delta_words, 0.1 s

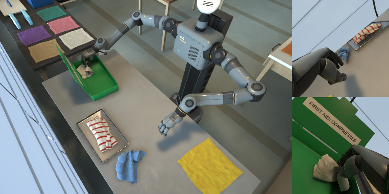R -453 1030 1099, -34 91 -23, -77 -41 -49, 0, tips 17 36 123, 24 50 125, 6 48 125, -13 47 121. L 135 962 499, -14 98 -11, 78 18 60, 26, tips 17 -26 124, 25 -69 124, 6 -68 124, -14 -68 121. Base. Camera 1106, 2 80 60, 100 -3 0

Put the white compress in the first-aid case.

R right 4 down 4 away 2 tipaway 0 open 1t506536481i498479489m500488493r500500500 L right 0 open 1t500500500i500500500r500499500 B500500500
